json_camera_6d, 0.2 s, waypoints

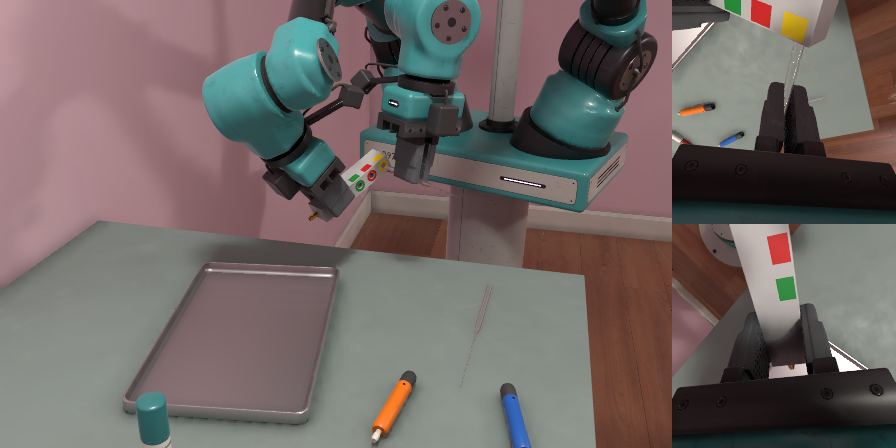R -7 -36 961, 50 57 65, 59 32 -74, 29. L 96 -68 936, -13 93 33, 80 -10 59, 6. Camera 476, -1 -91 -41
{"right": {"position": [-0.007, -0.036, 0.961], "rotation": [0.629, -0.757, 0.176, 0.595, 0.323, -0.736], "gripper": 0.029}, "left": {"position": [0.096, -0.068, 0.936], "rotation": [-0.587, -0.341, 0.734, 0.799, -0.100, 0.593], "gripper": 0.006}}

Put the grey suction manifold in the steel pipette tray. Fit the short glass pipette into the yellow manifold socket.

{"right": {"position": [-0.006, -0.036, 0.960], "rotation": [0.633, -0.755, 0.171, 0.589, 0.326, -0.740], "gripper": 0.000}, "left": {"position": [0.092, -0.071, 0.942], "rotation": [-0.595, -0.344, 0.727, 0.793, -0.102, 0.601], "gripper": 0.000}}
